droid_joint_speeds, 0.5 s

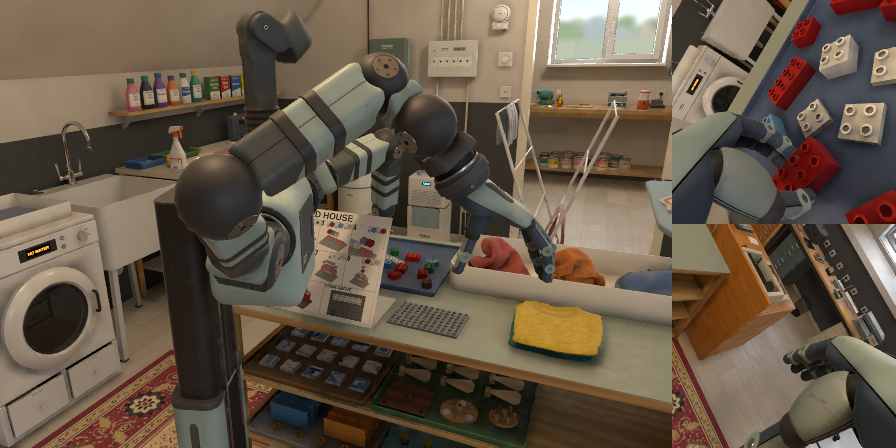R joints 170 59 50 103 84 -20 -53, 435 -355 442, 0 0 -100, 100 0 0, 81, tips 13 -10 103, 18 89 104, 3 90 105, -11 90 102. L joints 115 40 -37 101 19 -14 93, 160 608 25, -1 -1 -100, 84 -54 -1, 27, tips 12 -18 104, 20 -57 105, 5 -57 105, -8 -34 51. Torso joints 795. Base. Camera 311 -975 701, -12 94 -31, 99 12 -2

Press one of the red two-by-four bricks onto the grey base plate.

[0.00, 0.00, 0.00, 0.00, 0.00, 0.00, 0.00, 0.00, 0.000, 0.000, 0.000, 0.000, 0.000, 0.000, 0.000, 0.000, 0.000, 0.000, 0.000, 0.000, 0.10, -0.04, -0.08, 0.06, 0.00, -0.01, -0.04, 0.85, 0.000, 0.000, 0.000, 0.000, 0.000, 0.000, 0.000, 0.000, 0.000, 0.000, 0.000, -0.003, 0.000, 0.000, 0.000, 0.000]
